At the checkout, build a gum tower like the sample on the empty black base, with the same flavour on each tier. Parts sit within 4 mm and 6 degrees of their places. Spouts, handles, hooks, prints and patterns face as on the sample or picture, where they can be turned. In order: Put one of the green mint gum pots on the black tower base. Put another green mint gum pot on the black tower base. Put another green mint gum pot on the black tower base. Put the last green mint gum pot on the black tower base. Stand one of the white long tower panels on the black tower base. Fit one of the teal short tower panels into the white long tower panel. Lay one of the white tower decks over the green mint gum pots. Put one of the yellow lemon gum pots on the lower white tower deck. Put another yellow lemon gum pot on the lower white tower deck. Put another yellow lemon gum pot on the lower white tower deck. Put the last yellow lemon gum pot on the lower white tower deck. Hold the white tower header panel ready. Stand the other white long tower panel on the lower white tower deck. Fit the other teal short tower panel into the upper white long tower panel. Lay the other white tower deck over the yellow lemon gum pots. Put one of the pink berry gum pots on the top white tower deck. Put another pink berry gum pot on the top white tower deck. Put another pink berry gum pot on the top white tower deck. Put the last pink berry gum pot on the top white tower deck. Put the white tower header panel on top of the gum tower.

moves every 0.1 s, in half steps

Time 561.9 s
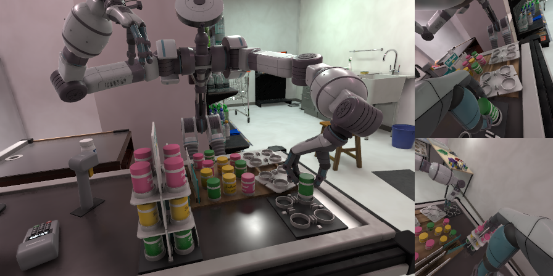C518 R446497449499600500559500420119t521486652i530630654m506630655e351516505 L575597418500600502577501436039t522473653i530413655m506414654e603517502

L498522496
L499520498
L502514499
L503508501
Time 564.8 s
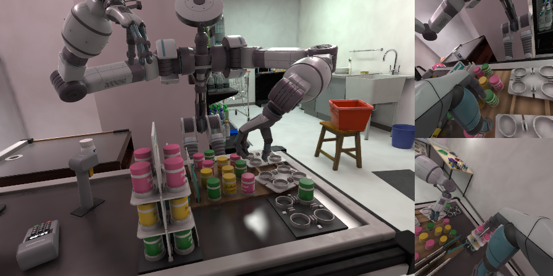C518 R446497449500600500559500420119t521486652i530630654m506630655e351516505 L537586453501600501584499446053t521478653i530406654m505406654e625509517

L439508557e508506507
L462514537501496502500
L480516519501498502500
L494510505
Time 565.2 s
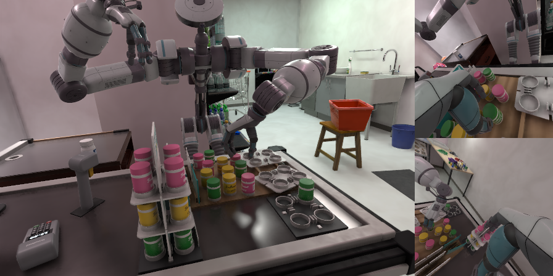C518 R446497449500600500559500420119t521486652i530630654m506630655e351516505 L528588461501600501586500449053t521478653i530406654m505406654e626510518

hold
L498502501
hold
hold
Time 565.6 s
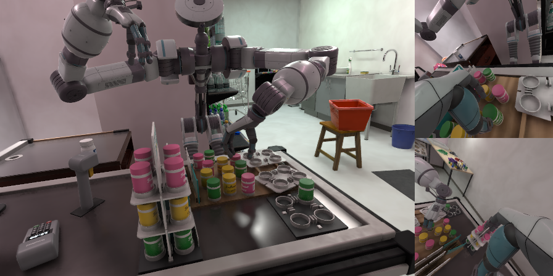C518 R446497449499600500559500420119t521486652i530630654m506630655e351516505 L528589461500600501586500449053t521478653i530406654m505406654e626511518

hold
L500514500
L498530501498500501500
L499544503
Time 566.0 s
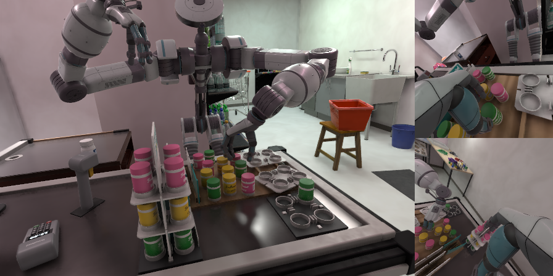C518 R446497449500600500559500420119t521486652i530630654m506630655e351516505 L528593461500600500586500449053t521478653i530406654m505406654e626513518

L501546502e495518498
L500538500
L500528500
L500514500
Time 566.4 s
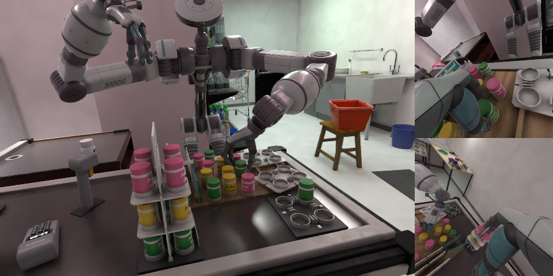C518 R446497449499600500559500420119t521486652i530630654m506630655e351516505 L528600462500600500586500449053t521478653i530406654m505406654e625516518

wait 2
L500500500
Lt500498500i500501500m500501500
Lt500495500i500504500m500505500
Lt500491500i500508500m500508500
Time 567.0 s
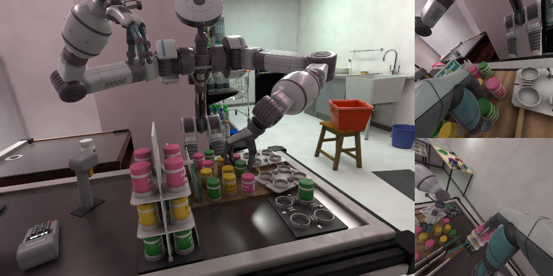C518 R446497449500600500559500420119t521486652i530630654m506630655e351516505 L528600461500600500586500449049t521477653i530407654m505407654e625516518

Lt500489500i500510500m500510500
Lt500489500i500511500m500511500
Lt501499499i500500499m500499500
Lt501493498i500502499m501499499
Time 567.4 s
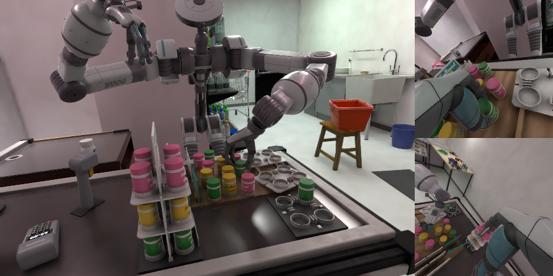C518 R446497449500600500559500420119t521486652i530630654m506630655e351516505 L528600461500600500586500449039t521473654i530413655m505415655e625516518

Lt501488497i500504499m501500499
L500498500i500506499m500502499
L500486500t501489498i500509499m500505499
L501470497
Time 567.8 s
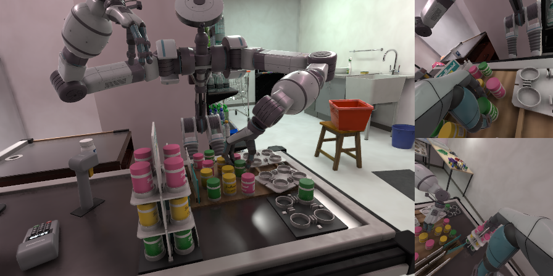C518 R446497449499600500559500420119t521486652i530630654m506630655e351516505 L528599461500600500586500449039t521471653i530411655m506413654e625516518

L507440487500496500500t501489498e507468501
L516418474500492500500e510456502
L533412445500488500500e504456498
L549426419502486499500e494468492
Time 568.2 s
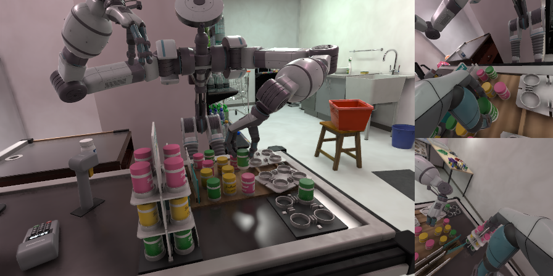C518 R446497449500600500559500420119t521486652i530630654m506630655e351516505 L531585456500600500588500453038t521471653i530412655m506413655e627509518

L560448396500484500500e482480482
L565474389500484500500e474492475
L569494383500484500500e464502469
L568508385500484500500e457510463
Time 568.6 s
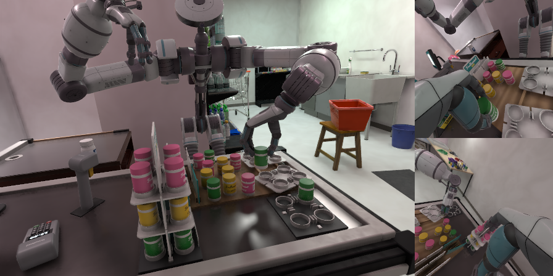C518 R446497449499600500559500420119t521486652i530630654m506630655e351515505 L545577434499600501593501463038t521471653i530412655m506413655e622506514

L562534395499484498500e453522463
L551558414498486496500e452534466
L534570443496490497500e461536475
L520568468497494499500e473534487
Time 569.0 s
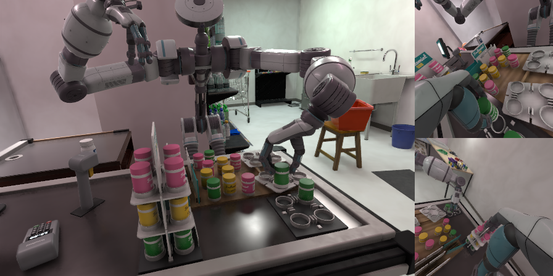C518 R446497449499600500559500420119t521486652i530630654m506630655e351516505 L555585417499600501596501472038t521471653i530412655m506413655e612512507

L507554487497496499500e486526494
L501538497
hold
L500508500
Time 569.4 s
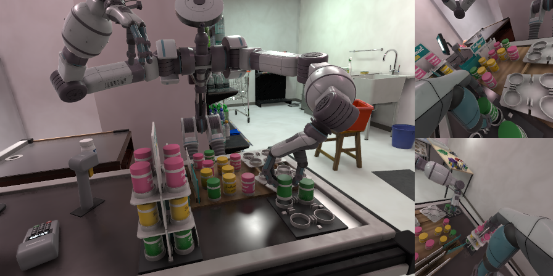C518 R446497449499600500559500420119t521486652i530630654m506630655e351516505 L557594414499600500597501474038t521471653i530412655m506413655e610517506

L500502500
hold
hold
hold
L502508499503500501500
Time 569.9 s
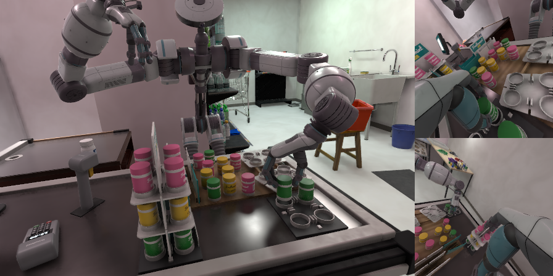C518 R446497449500600500559500420119t521486652i530630654m506630655e351516505 L557595414499600500597501474038t521471653i530412655m506413655e610517506

L504516498
L502522499
L502522499501502502500
L500520500
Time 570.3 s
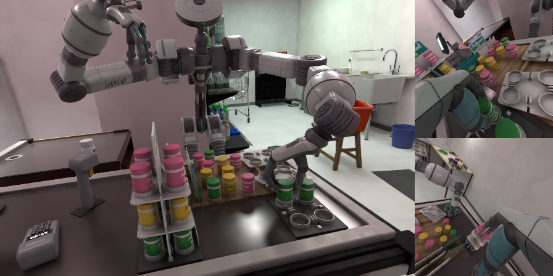C518 R446497449499600500559500420119t521486652i530630654m506630655e351516505 L557598414498600501597502474038t521471653i530412655m506413655e609519506

L498516501500500500500
L500508500
hold
hold
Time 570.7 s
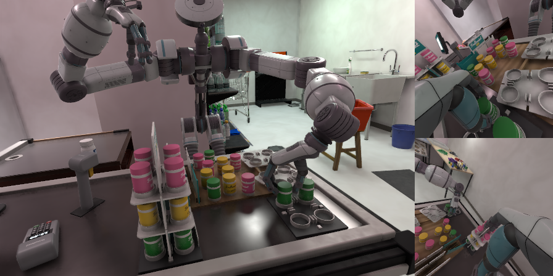C518 R446497449500600500559500420119t521486652i530630654m506630655e351516505 L557601414498600501596502474038t521471653i530412655m506413655e608521506

L500500500
Lt502492499i499506499m500503499
Lt501497500i500502500m500501500
L500498500t499500500i500499500m500499500
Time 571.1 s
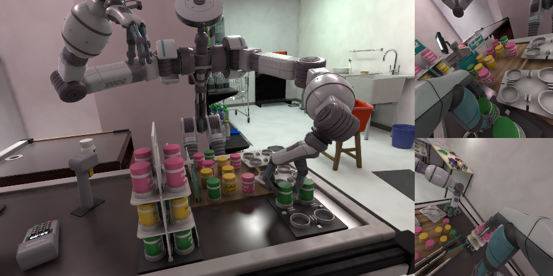C518 R446497449500600500559500420119t521486652i530630654m506630655e351516505 L557600414498600501597502474040t522472653i530411655m506413655e608521506

Lt499500500
Lt500501500i500499500m500499500
Li500499500m500499500
Lt500503500i500497500m500497500
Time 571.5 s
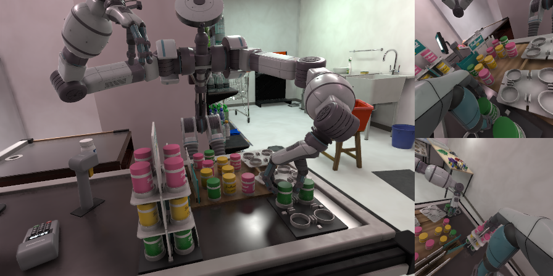C518 R446497449500600500559500420119t521486652i530630654m506630655e351516505 L557600414498600501596502474043t521473653i530409655m506411655e608521506

Lt500506500i500494500m500493500
L500498500t500505500i500496500
L500488500
L500474500m500499500
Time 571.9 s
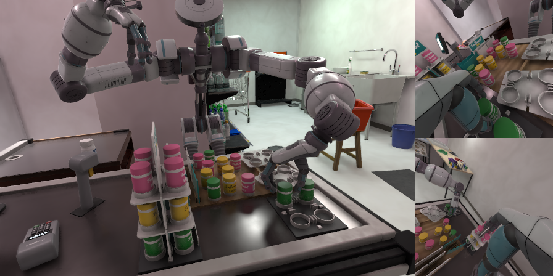C518 R446497449500600500559500420119t521486652i530630654m506630655e351516505 L557599414498600501597502474053t521478653i530405655m505405655e608520506

L497458504e513472503
L491452513e521468505
L472456538500502500500e536470518
L454468565e548478529
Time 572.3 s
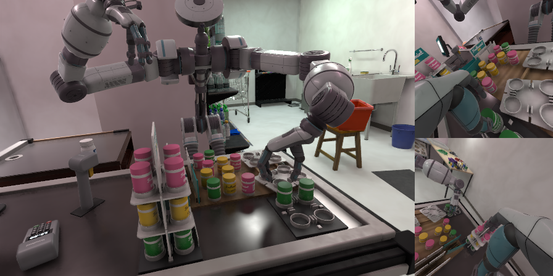C518 R446497449500600500559500420119t521486652i530630654m506630655e351516505 L553590419499600501596501473053t521479653i530405655m505405655e613514508

L435478589500504500500e552482537
L426484602500506500500e547486535
L421490609501508502500e540488531
L421492609501508502500e533490526
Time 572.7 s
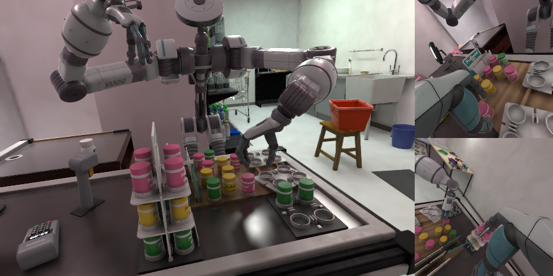C518 R446497449500600500559500420119t521486652i530630654m506630655e351515505 L538587440500600500595500469053t521479653i530405655m505405655e623510515

L421496611501508502500e526492521
L421496609501508502500e520492517
L421496609503506501500e512494510
L419498610503506501500e504494503
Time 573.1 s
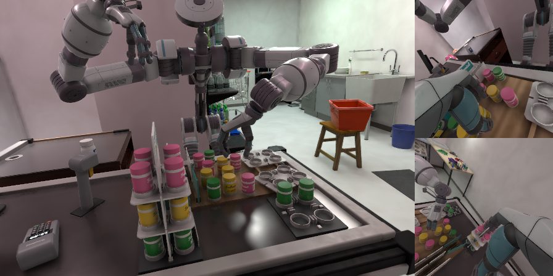C518 R446497449500600500559500420119t521486652i530630654m506630655e351516505 L522586462500600501594500465053t521479653i530405655m505405655e627508518

L419498610500508500500e496494497
L421498609500508500500e492494493
L423502606501508502500e487498488
L429506596501506502500e483498484
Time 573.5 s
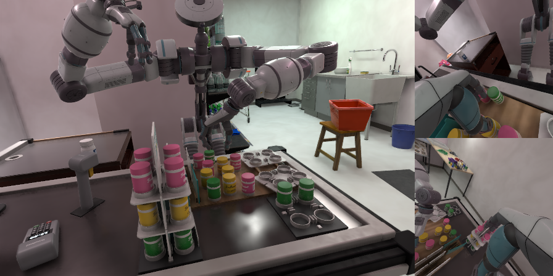C518 R446497449500600500559500420119t521486652i530630654m506630655e351516505 L505586484501600500591499460053t521479653i530405655m505405655e625506517

L441506579501504502500e480498483
L454510561
L472512538
L486514521
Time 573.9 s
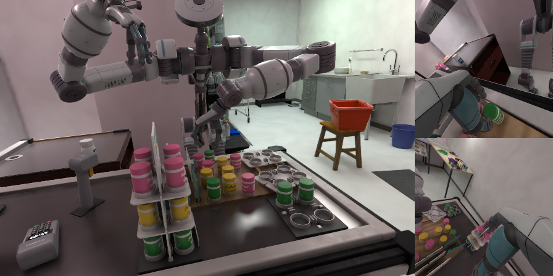C518 R446497449500600500559500420119t521486652i530630654m506630655e351516505 L497588495501600500591499459053t521479653i530405655m505405655e622507514

L495510507
hold
hold
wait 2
L502514499
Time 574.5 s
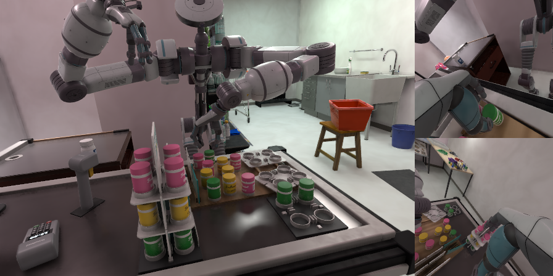C518 R446497449500600500559500420119t521486652i530630654m506630655e351516505 L496589496500600500591500459053t521479653i530405655m505405655e622508514

L502530499
L502542499e495520498
L500544500e494518496
L500536500
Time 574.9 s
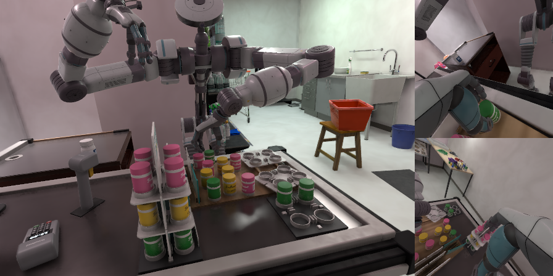C518 R446497449499600500559500420119t521486652i530630654m506630655e351516505 L497597495500600500591500459053t521479653i530405655m505405655e621511514

L500528500
L499514498
hold
hold
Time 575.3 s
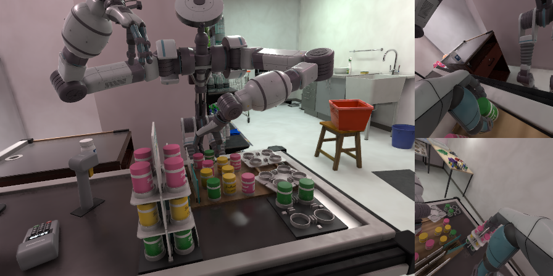C518 R446497449500600500559500420119t521486652i530630654m506630655e351516505 L497600495500600500591500459053t521479653i530405655m505405655e620514513

hold
Lt500496500i499505500m500504500
Lt500492500i499509500m500508500
Lt500489500i500511500m500510500
Lt500489500i500511500m500511500
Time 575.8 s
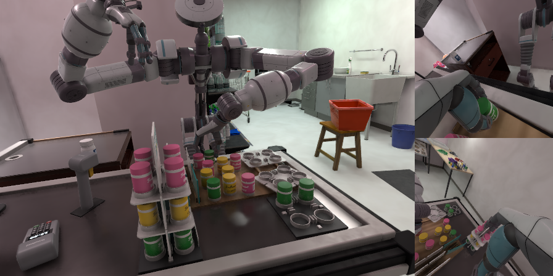C518 R446497449500600500559500420119t521486652i530630654m506630655e351516505 L497600495500600500591500459041t521473654i530412655m506412655e620514513

Lt500500499i500503499m500501499
Lt501495498i500506498
Lt502489497i500507497m500500498
Lt502486498i500509498m500502499
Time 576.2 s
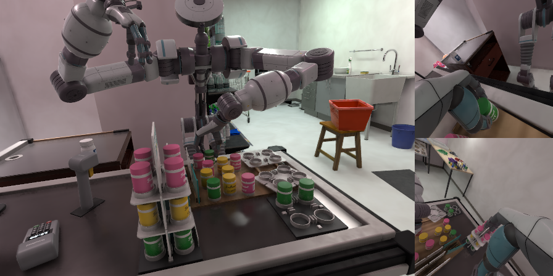C518 R446497449500600500559500420119t521486652i530630654m506630655e351516505 L497600495500600500591500459039t521473653i530413655m505414654e620514513

L500492500
L500478500t501488498
L504454494i499510498
L509428487500498500500m501503500e512458505
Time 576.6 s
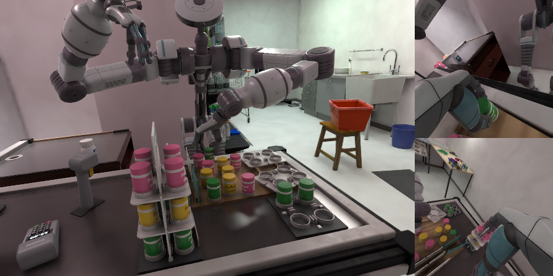C518 R446497449500600500559500420119t521486652i530630654m506630655e351516505 L497596495500600500591500459038t521472653i530413655m505414654e621512514

L520412468500494500500e519448511
L532410444500488500500e524450517
L549426419500484500500e527462522
L560444401500484500500e524476521
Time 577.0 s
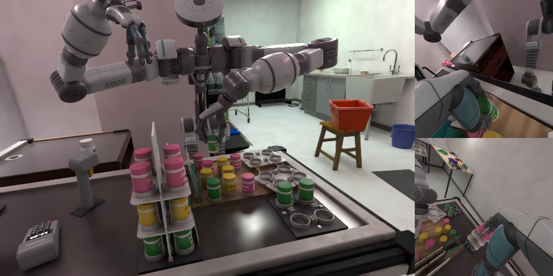C518 R446497449500600500559500420119t521486652i530630654m506630655e351516505 L503578484500600500594500466038t521472653i530413655m506414654e626502517

L568466390502484499500e517490516
L568482385502482499500e508500507
L568492381499482498500e500502500
L568500381499482498500e496506496
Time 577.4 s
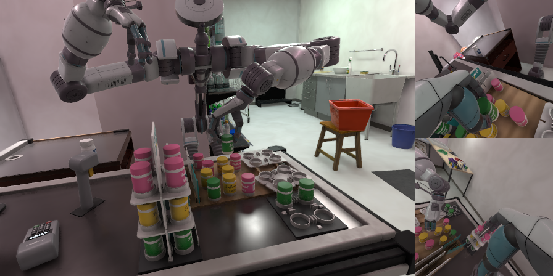C518 R446497449499600500559500420119t521486652i530630654m506630655e351516505 L518573461500600501597501477038t521472653i530413655m506414654e628501519

L571502382497482499500t503489498e492506493
L570506385497482499500e487508488
L571504382497482499500e479506481
L569504383499482498500e471508474
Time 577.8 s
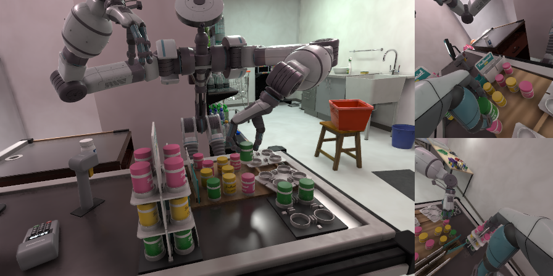C518 R446497449499600500559500420119t521486652i530630654m506630655e351516505 L532574437499600501599501490038t522472653i530413655m506415654e625503517

L568506381499482498500e465510471
L567508384499482498500e458512465
L569514383496482497500e452514462
L567524384496482497500e440520456
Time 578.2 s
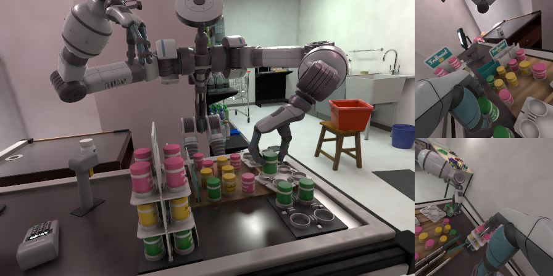C518 R446497449499600500559500420119t521486652i530630654m506630655e351516505 L547575413499600501600501503038t522472653i530413655m506415654e617506510

L562540393499484498500e427528454
L554556403499486498500e417536454
L541568426496488497500e424542460
L525570452496492497500e439540472
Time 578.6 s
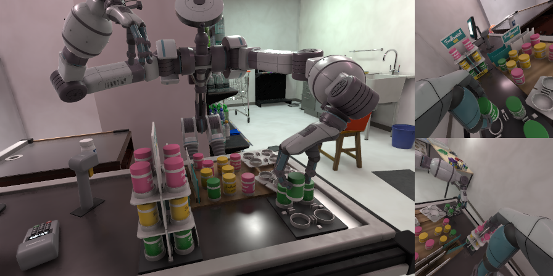C518 R446497449499600500559500420119t521486652i530630654m506630655e351515505 L559585394498600501599502513038t522472653i530413655m506415654e601513500

L512560476
L503544492498498496500
L499524498
hold
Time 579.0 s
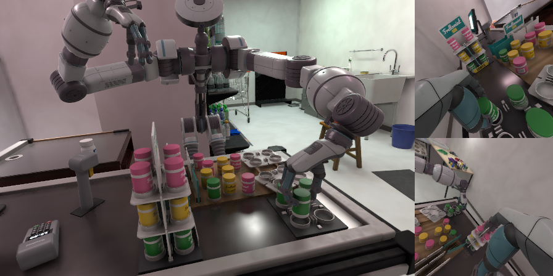C518 R446497449499600500559500420119t521486652i530630654m506630655e351516505 L561594391499600501599501515038t522472653i530413655m506415654e595519498

hold
hold
Lt500489498m500502499
hold
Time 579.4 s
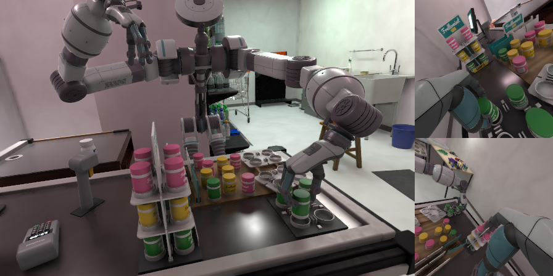C518 R446497449500600500559500420119t521486652i530630654m506630655e351516505 L561595391500600500599500515038t522472653i530413655m506415654e595519498

hold
L500508500497500499500
L499518498496500500500
L502524499496500500500
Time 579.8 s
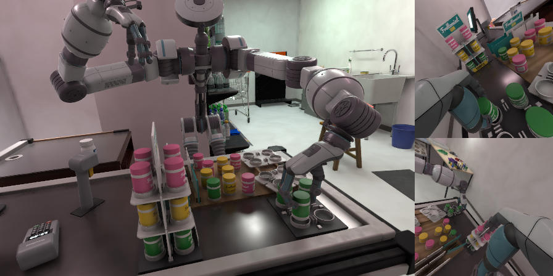C518 R446497449500600500559500420119t521486652i530630654m506630655e351516505 L561596391500600499599500515038t521472653i530413655m506414654e596520499

L502522499
L500520500
L498516501
L500510500
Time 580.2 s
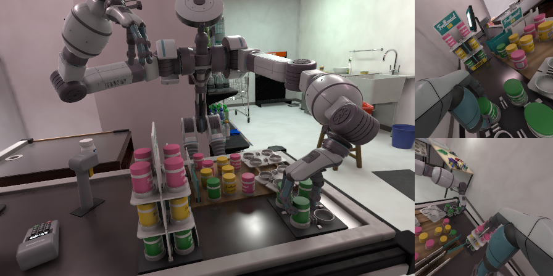C518 R446497449499600500559500420119t521486652i530630654m506630655e351516505 L561601390500600498599500515038t521472653i530413655m506414654e595522499

hold
hold
hold
L500500500t501494499i500505499m500502499
L500498500t501500500i500501500m500501500
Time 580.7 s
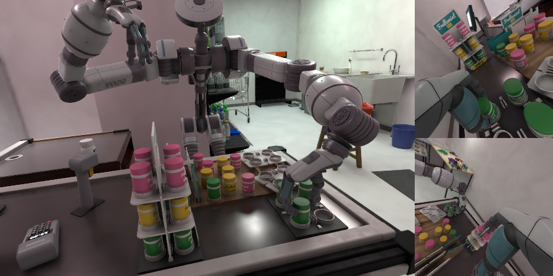C518 R446497449500600500559500420119t521486652i530630654m506630655e351516505 L561601390500600498599500515039t521473653i530413655m506415654e595522499

Lt500501500i500499500m500499500
hold
Lt499500500i500499500m500498500
Lt500501500i500499500m500498500
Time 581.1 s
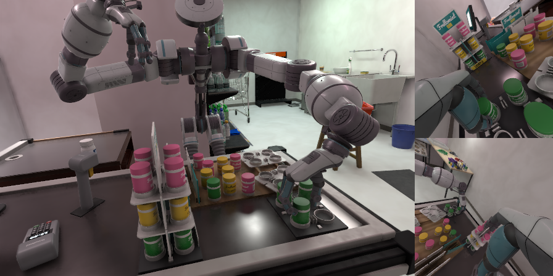C518 R446497449500600500559500420119t521486652i530630654m506630655e351516505 L561601390500600498599500515042t521474653i530411655m506413654e595522499

Lt500505500i500495500m500494500
L500498500t500506500i500493500m500493500
L500488500t500504500i500495500
L500474500t500501500
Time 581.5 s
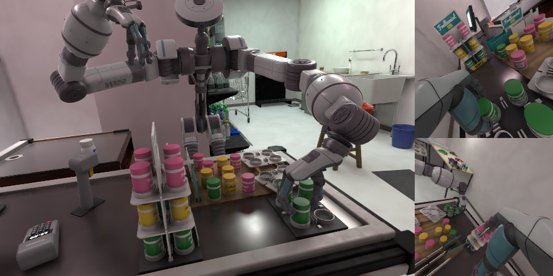C518 R446497449500600500559500420119t521486652i530630654m506630655e351516505 L561600390500600498599500515053t521479653i530405655m506406654e596522499

L496458502e517472503
L488450508500496500500i500501499e530464507
L464454522500486500500
L437466539500474500500
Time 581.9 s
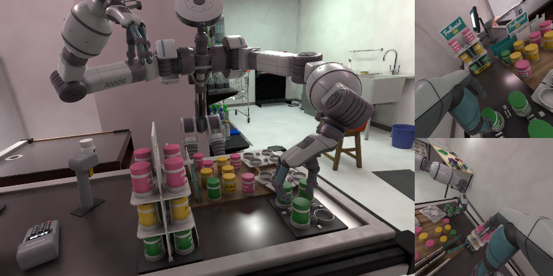C518 R446497449500600500559500420119t521486652i530630654m506630655e351516505 L556590393501600498598500521053t521479653i530406654m506406654e602515501

L415478554500462500500
L405484561501452502500e564442535
L403488562500452504500
L408490557499454503500
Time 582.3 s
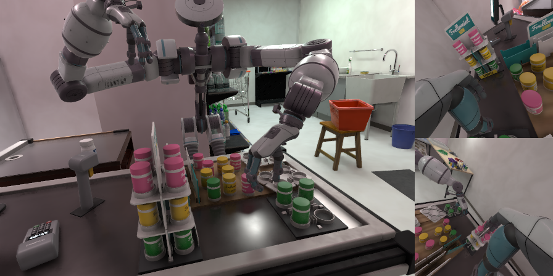C518 R446497449500600500559500420119t521486652i530630654m506630655e351515505 L537587405501600498586500551053t521479653i530406654m506406654e615504508

L414496552501458502500
L424496545501462502500e479410488
L433498540501466502500
L441496539499468503500e469434487
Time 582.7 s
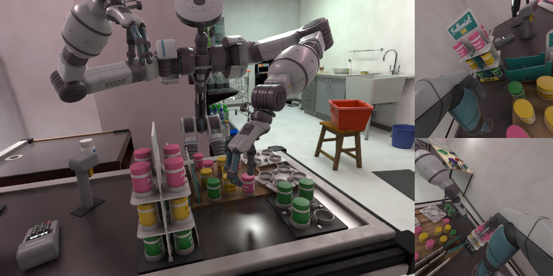C518 R446497449499600500559500420119t521486652i530630654m506630655e351516505 L522586414501600499569500572053t521479653i530406654m506406654e612486507

L437498540499470503500e480470492
L436502541501468502500e488514490
L433502540503466501500e498546492
L436504537501468502500e495556489
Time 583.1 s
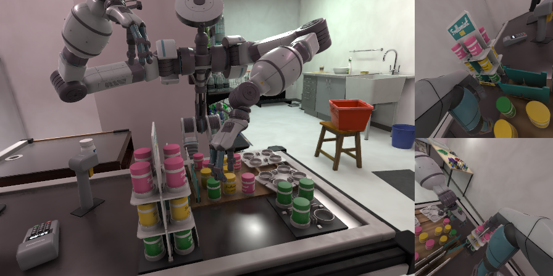C518 R446497449499600500559500420119t521486652i530630654m506630655e351516505 L510587421501600500553500584053t521479653i530406654m506406654e609487505

L441506534498474501500
L451508527498484501500
L471512519
L488512508500498500500
